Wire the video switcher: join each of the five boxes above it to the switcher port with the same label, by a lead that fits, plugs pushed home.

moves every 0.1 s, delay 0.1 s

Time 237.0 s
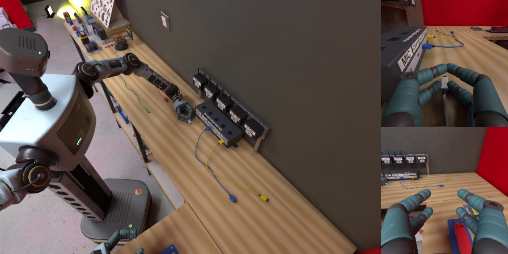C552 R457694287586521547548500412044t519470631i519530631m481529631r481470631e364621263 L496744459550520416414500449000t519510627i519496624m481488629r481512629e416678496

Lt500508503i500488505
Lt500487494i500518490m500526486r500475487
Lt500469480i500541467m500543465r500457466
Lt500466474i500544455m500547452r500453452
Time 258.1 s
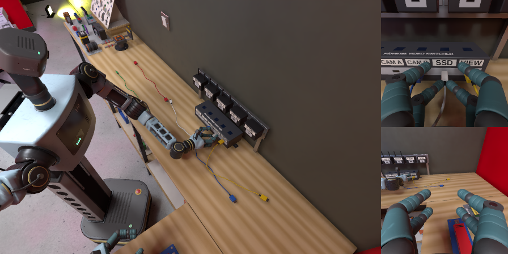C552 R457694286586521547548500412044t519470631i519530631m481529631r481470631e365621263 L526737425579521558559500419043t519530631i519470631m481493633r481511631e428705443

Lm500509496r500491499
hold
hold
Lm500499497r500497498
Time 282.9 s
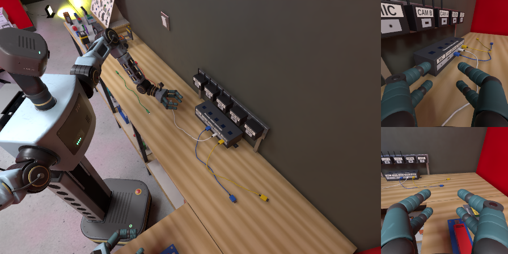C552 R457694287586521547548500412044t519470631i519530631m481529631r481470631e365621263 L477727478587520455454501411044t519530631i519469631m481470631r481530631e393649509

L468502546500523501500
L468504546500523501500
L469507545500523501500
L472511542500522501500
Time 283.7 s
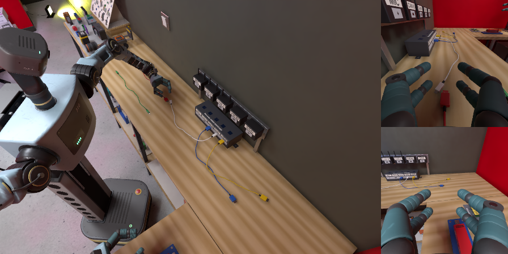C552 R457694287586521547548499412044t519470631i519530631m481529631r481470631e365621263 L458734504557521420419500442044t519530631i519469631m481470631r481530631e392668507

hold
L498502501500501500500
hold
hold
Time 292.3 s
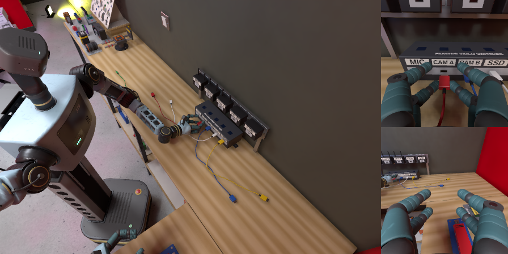C552 R457694286586521547548500412044t519470631i519530631m481529631r481470631e365621263 L510737448579521557559500419040t518529631i519472631m481485630r481515630e411710467

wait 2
L500499501500499500500
L501499502
L503498503500498501500
L503499504
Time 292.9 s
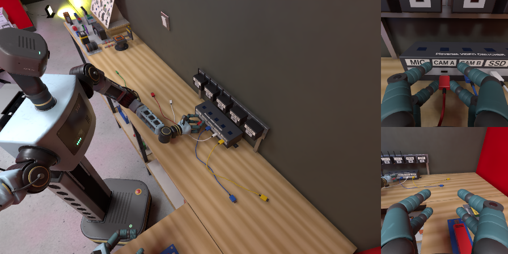C552 R457694286586521547548500412044t519470631i519530631m481529631r481470631e365621263 L510737448579521558559500419040t518529631i519472631m481485630r481515630e412710467

L503499504
L503500504
L504500504
L504500504
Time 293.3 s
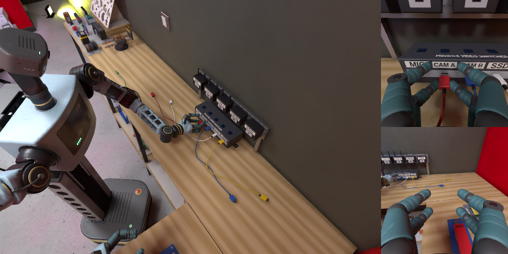C552 R457694286586521547548500412044t519470631i519530631m481529631r481470631e365621263 L512737449578522559560501420040t518529631i519472631m481485630r481515630e413710466

L504500505
L505500505
L506500506
L507500507
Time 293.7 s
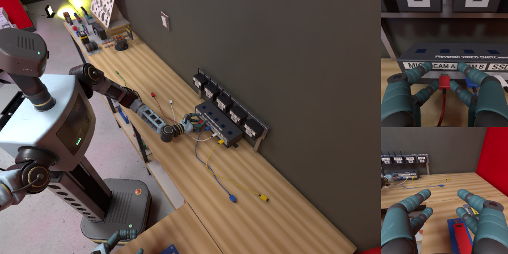C552 R457694286586521547548500412044t519470631i519530631m481529631r481470631e365621263 L513737449578522559560501420040t518529631i519472631m481485630r481515630e413709466

L508500508
L509500508
L510500509
L510501509
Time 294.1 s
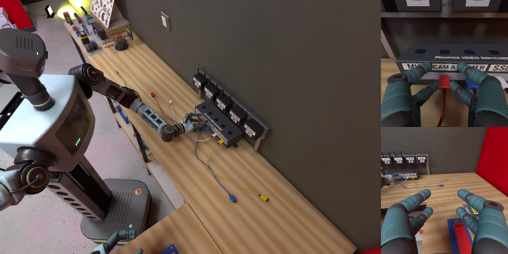C552 R457694286586521547548500412044t519470631i519530631m481529631r481470631e364621263 L514737450578522559560501420040t518529631i519472631m481485630r481515630e414709466

L508500508
Lt500499500
hold
hold
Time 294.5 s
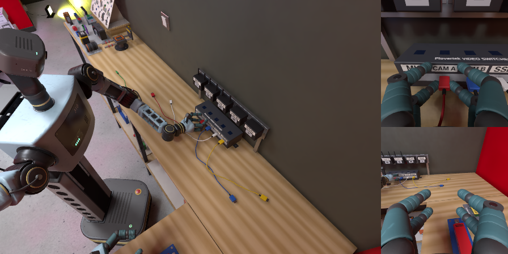C552 R456694286586520547548500412044t519470631i519530631m481529631r481470631e364621263 L514737450578523558560501420040t518529631i519472631m481485630r481514629e414709466

L506500506m500532480r500468481
L503500504t500501500m500501500r500500501
L500499502t500503500i500498500m500498500r500502500
L496498499t500505500i500495500m500497500r500504500
L489492493t500505500i500498500m500497500
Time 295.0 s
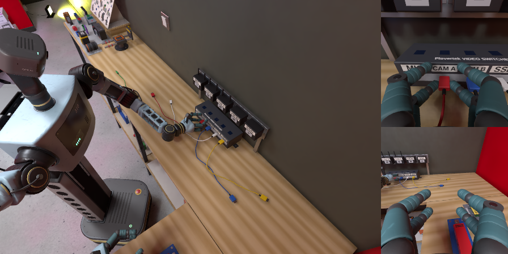C552 R457694286586521547548500412044t519470631i519530631m481529631r481470631e365621263 L514737451578522558560500420041t518529631i519472631m481483630r481517630e413709466

L480484487t500503500i500499500
L471477485500505499500t500498500r500501500e487498516
L465474488500511499500t500497500m500491500r500509501e481493530
L462479498500517499500m500491501r500510501e473485545
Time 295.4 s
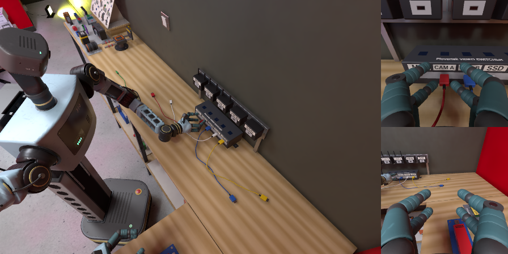C552 R457694286586521547548500412044t519470631i519530631m481529631r481470631e365621263 L508731446580522556557500418046t518532631i519469631m481480630r481519630e409709471

L460486508500520500500m500492501r500509501e467475555
L459493516500523500500e465462561
L458496519500524500500m500497500e467449561
L458498520501524499500e471438557
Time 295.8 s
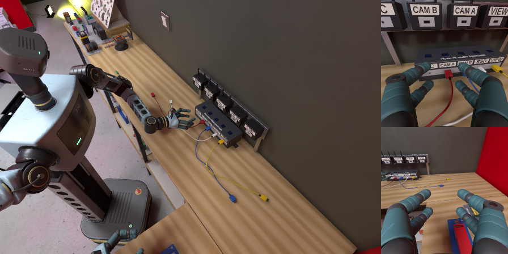C552 R457694287586521547548500413044t519470631i519530631m481529631r481470631e365621263 L494727448591521535536500407045t518530631i519469631m481471631r481529631e397698491

L458499521500524499500r500501500
L459501522500524500500
L459502523500524501500
L460502523500524501500
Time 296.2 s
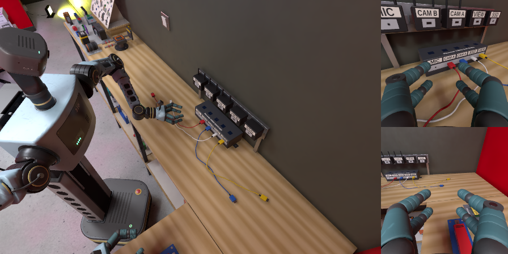C552 R457694287586521547548500413044t519470631i519530631m481529631r481470631e365621263 L480726455598520508509500400045t518530631i519469631m481470631r481530631e391672506

L460501523500525500500
L460501522500525500500
L460501522500525500500
L460501523500524501500
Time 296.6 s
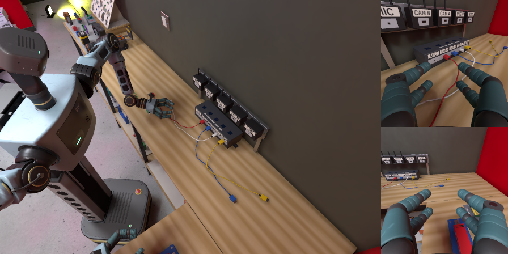C552 R457694287586521547548500412044t519470631i519530631m481529631r481470631e365621263 L467726461596520480480500402045t518530631i519469631m481470631r481530631e393650509

L460501523500524501500
L460502523500524500500
L461503523500525500500
L461504523500525500500
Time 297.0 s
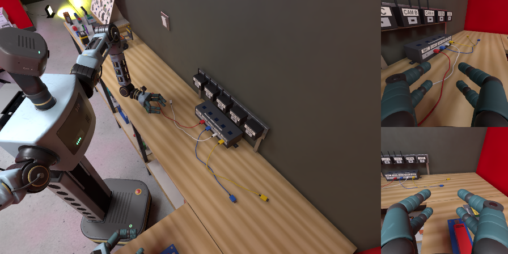C552 R457694287586521547548500412044t519470631i519530631m481529631r481470631e365621263 L453727468586520454453500412045t518530631i519469631m481470631r481530631e396641507

L461506522500525500500
L462510522500525501500
L464515520500524501500
L470519517500519501500
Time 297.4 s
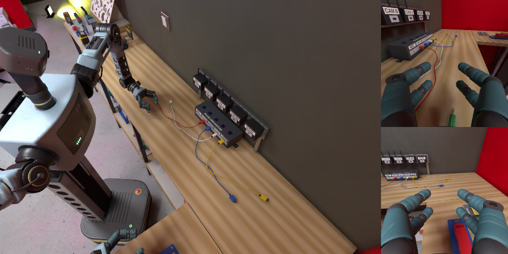C552 R457694287586521547548500412044t519470631i519530631m481529631r481470631e365621263 L440729475569520431429500429045t518530631i519469631m481470631r481530631e397643508

L476521513500513500500
L486516508
hold
hold
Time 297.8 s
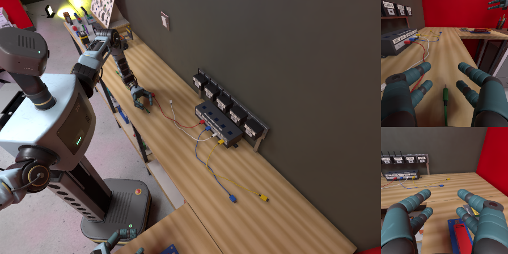C552 R457694287586521547548499412044t519470631i519530631m481529631r481470631e365621263 L432735479558520421420500440045t518530631i519469631m481470631r481530631e394650509

L499500500
hold
hold
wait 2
L500500499
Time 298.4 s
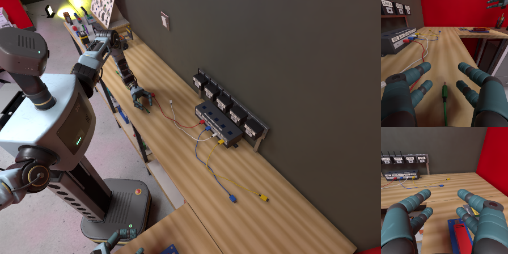C552 R457694287586521547548500412044t519470631i519530631m481529631r481470631e365621263 L432736479558520421420500440045t518530631i519469631m481470631r481530631e394650509

hold
hold
hold
L499509499501501500500t500495500i500505500m500505500r500495500
L499518498501502501500
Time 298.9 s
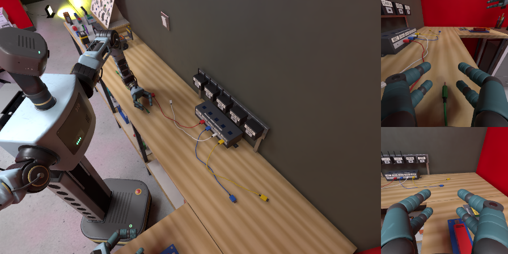C552 R457694287586521547548500412044t519470631i519530631m481529631r481470631e365621263 L432736479558521421420500441043t518529631i519470631m481471631r481529631e393650509

L499522498t500495500i500505500m500505500r500495500
L499518499t500495500i500506500m500505500r500495500
L499512500t500495500i500506500m500505500r500495500
Lt500495499i500509498m500508498r500492498
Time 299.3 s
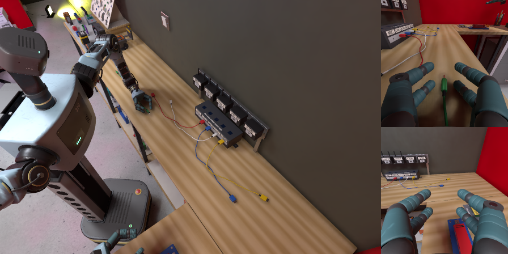C552 R457694287586521547548500412044t519470631i519530631m481529631r481470631e365621263 L432743478557521420419500442029t518523631i519477631m481477631r481523631e391657509

Lt500482493i500528488m500528488r500472488
Lt500493498i500512496m500512497r500489497
Lt500504502i500494502m500494502r500506502
Lm500489504r500511504
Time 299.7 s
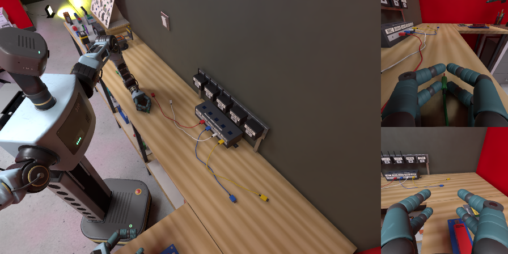C552 R457694287586521547548500412044t519470631i519530631m481529631r481470631e365621263 L432744478557522421419500442006t518514629i519491627m481487629r481513628e390657509

Li500488504m500489503r500511503
Lm500496502r500505502
L500498499m500499500r500501500
L500497499499501499500m500501500r500499500
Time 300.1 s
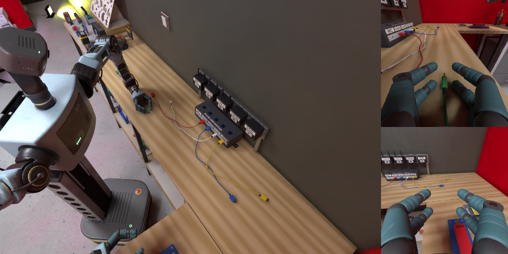C552 R457694287586521547548500412044t519470631i519530631m481529631r481470631e365621263 L432743478557522421419500442024t518520631i519480631m481478632r481522631e390657509

L500497499
hold
hold
hold
Lt500508500i500492500m500512500r500488500
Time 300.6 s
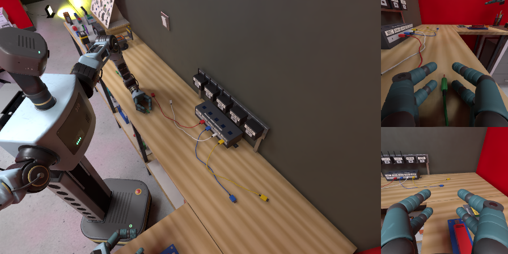C552 R457694287586521547548500412044t519470631i519530631m481529631r481470631e365621263 L432743478556520420418500443024t518520631i519480631m481479631r481521631e390657509

Lm500521493r500479493
Lm500521493r500479493
Lm500515493r500485493
Lm500523487r500478487
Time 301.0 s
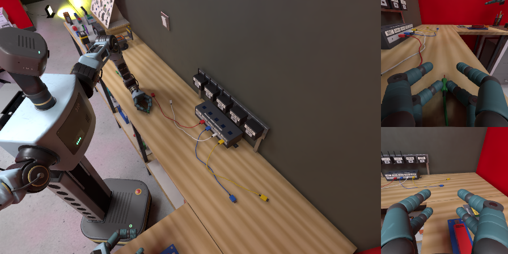C552 R457694287586521547548500412044t519470631i519530631m481529631r481470631e365621263 L432743478556520420418500443040t518528631i519472631m481490630r481509629e390657509

Lr500478487
hold
Lm500521488r500479488
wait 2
L501491500500498500500
L504482498500496500500
L512479495500490500500
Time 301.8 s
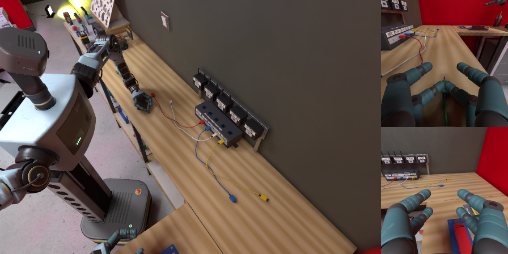C552 R457694287586521547548500412044t519470631i519530631m481529631r481470631e365621263 L433740478558520421419500441040t518528631i519472631m481496627r481504627e392654509

L520480491500483500500
L525484488500479500500
L519490491500484500500
hold
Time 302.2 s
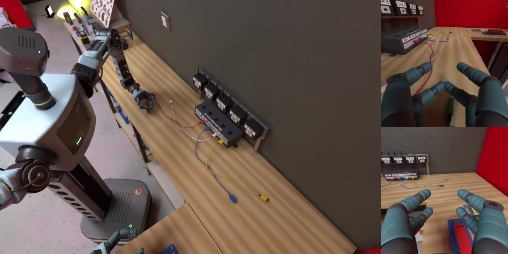C552 R457694287586521547548500412044t519470631i519530631m481529631r481470631e365621263 L441734475572521434433500426040t518528631i519472631m481495627r481505627e395647508

L502499499500497500500
hold
hold
L496501502500503500500t500498500i500502500m500509495r500491495
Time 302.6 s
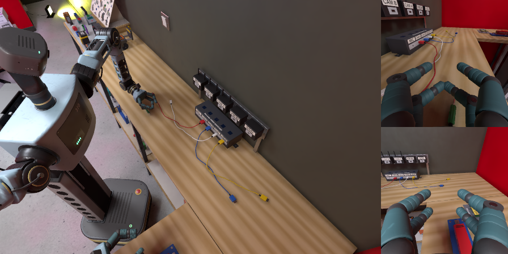C552 R457694287586521547548500412044t519470631i519530631m481529631r481470631e365621263 L441734474574521436435500424040t518528631i519472631m481495627r481505627e395647508

L492503504500506500500t500495500i500505500m500484504r500517504
L489504506500508500500t500495500m500483504
L487505506500509500500t500495500i500505500m500485503
L486506506500510500500t500499500i500501500m500494501r500506501
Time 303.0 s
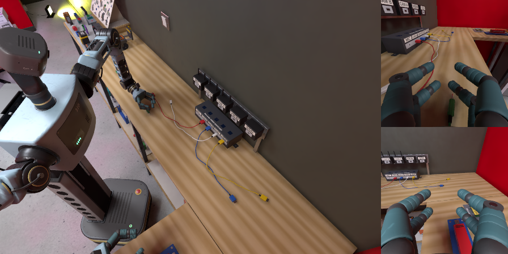C552 R457694287586521547548500412044t519470631i519530631m481529631r481470631e365621263 L439735476570521431430500429031t518524631i519476631m481483631r481517630e394648508

L486506507500510500500t500495499i500508498m500507498r500493498
L487505507500510500500t500498500i500502500m500499500r500501500
L488505506500509500500t500493498i500510497m500510497r500491497
L490504504500507500500t500501500i500499501m500497501r500504501
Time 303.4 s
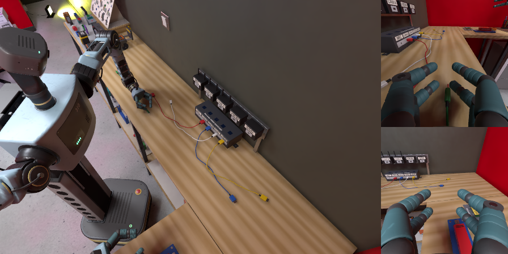C552 R457694287586521547548500412044t519470631i519530631m481529631r481470631e365621263 L434737478560520423421500439021t518519631i519481630m481483630r481517630e393651509

L492503503500505500500
L495502502500503500500t500503501
hold
Lm500498500
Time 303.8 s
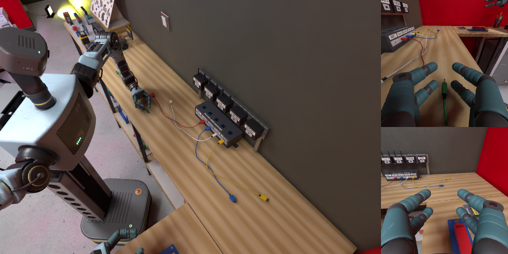C552 R457694287586521547548500412044t519470631i519530631m481529631r481470631e365621263 L431738479556520420418500442024t518521631i519480631m481481631r481520631e392652509

hold
hold
L501506498
L501511497
L501514498501501500500
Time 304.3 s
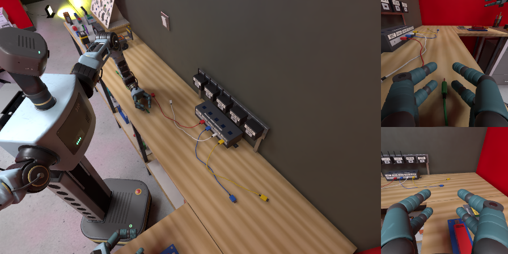C552 R457694287586521547548500412044t519470631i519530631m481529631r481470631e365621263 L432740478556520420418500442024t518521631i519480631m481479631r481520631e392654509

L500512499
hold
L499503499
hold
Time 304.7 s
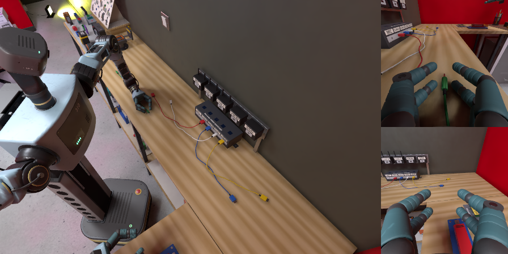C552 R457694287586521547548500412044t519470631i519530631m481529631r481470631e365621263 L432743478556521420418500443024t518521631i519480631m481479631r481520631e390657509

hold
hold
L500500500t500508500i500492500m500508500r500492500
Lm500521494r500480494
Lm500521493r500479493
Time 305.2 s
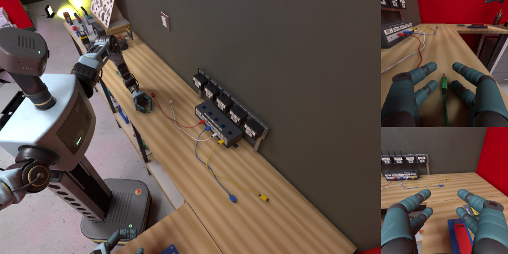C552 R457694287586521547548500412044t519470631i519530631m481529631r481470631e365621263 L432743478556521420418500443032t518525631i519477631m481483631r481517631e390657509

Lm500517493r500483493
Lm500522488r500478489
Lr500478488
hold
hold
Lm500522488
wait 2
L501490499500498500500
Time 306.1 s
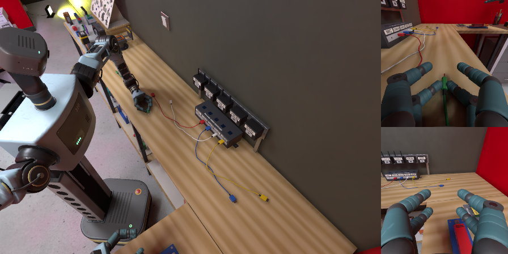C552 R457694287586521547548500412044t519470631i519530631m481529631r481470631e365621263 L432743478556521420418500443040t518529631i519472631m481489630r481511629e390657509

L504481498499496500500
L512477494499490500500
L519479490500483500500
L525484488500478500500
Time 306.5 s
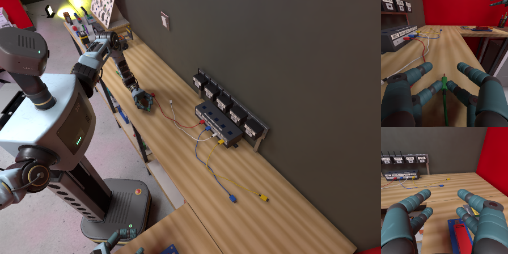C552 R457694287586521547548499412044t519470631i519530631m481529631r481470631e365621263 L435738477561521424422500437040t518529631i519472631m481489630r481511629e393652509

L528487487500476500500
L531490486500476500500
L532492485500476500500
L532493485500476500500
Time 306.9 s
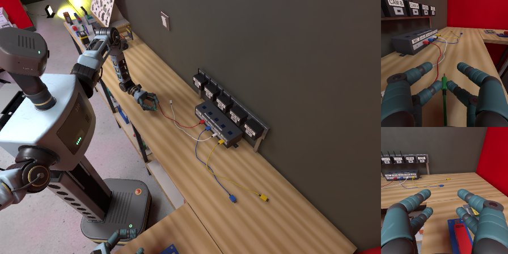C552 R457694287586521547548500412044t519470631i519530631m481529631r481470631e365621263 L447733473582521447446500416040t518529631i519472631m481489630r481511629e395646508

L532494485500476500500
L532495484500476500500
L532496484500477500500
L532498484499477500500
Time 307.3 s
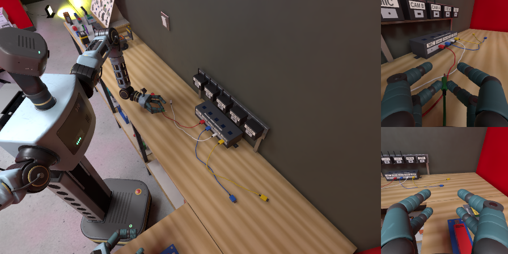C552 R457694287586521547548500412044t519470631i519530631m481529631r481470631e365621263 L459731468594521473472500404040t518529631i519472631m481489630r481511629e393649509

L533499484499476500500
L533500484500476500500
L534500484500476500500
L534502484500476500500
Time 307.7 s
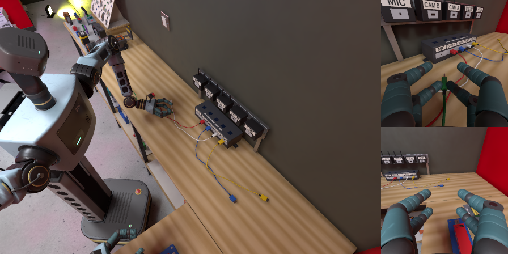C552 R457694287586521547548500412044t519470631i519530631m481529631r481470631e365621263 L471731464598521500500500400040t518529631i519472631m481489630r481511629e390664508

L534503484500476500500
L534504485500476500500
L535504485500476500500
L535505487500476500500
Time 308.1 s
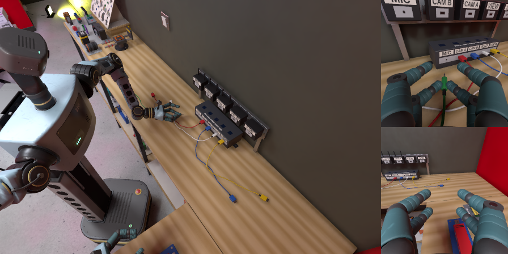C552 R457694287586521547548500412044t519470631i519530631m481529631r481470631e365621263 L483733459594521527528500404040t518529631i519472631m481489630r481511629e391687499

L535505488500476500500
L535506492500476500500
L535506496500478500500
L530506502500485500500
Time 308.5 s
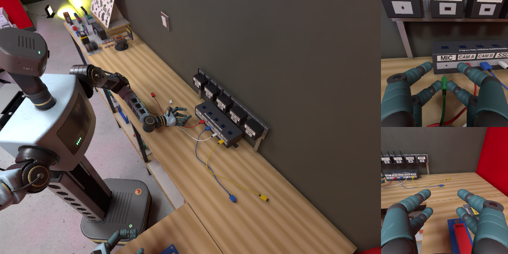C552 R457694286586521547548500412044t519470631i519530631m481529631r481470631e365621263 L495735457583521552554500416040t518529631i519472631m481489630r481511629e399705482

L523505507500492500500
L513504507
L506502505
hold
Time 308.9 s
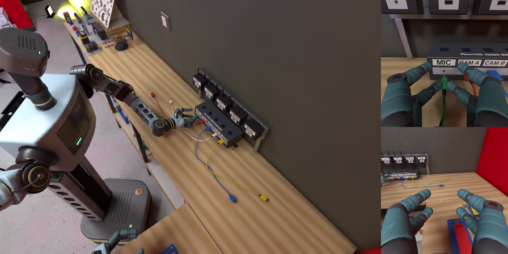C552 R457694286586521547548500412044t519470631i519530631m481529631r481470631e365621263 L501736458579521558559500419040t518529631i519472631m481489630r481511629e403707477

hold
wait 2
L501499503
L502499505
L504499505499500501500
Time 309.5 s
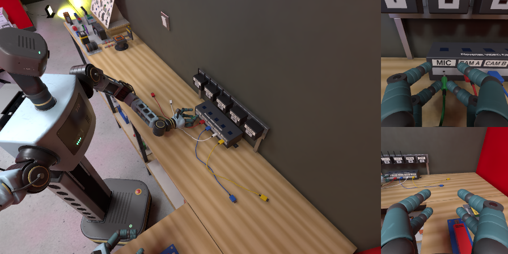C552 R457694286586521547548500412044t519470631i519530631m481529631r481470631e365621263 L502737459579521558559500419040t518529631i519472631m481489630r481511629e403707477

L505499505
L505499505
L505499505
L504500505
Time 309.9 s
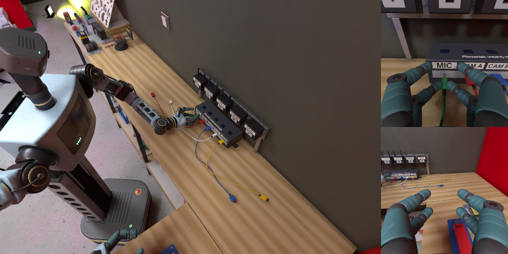C552 R457694286586521547548500412044t519470631i519530631m481529631r481470631e365621263 L504736460579522558559500419040t518529631i519472631m481489630r481511629e404707477

L505500505
L506500506
L506500505
L505500505
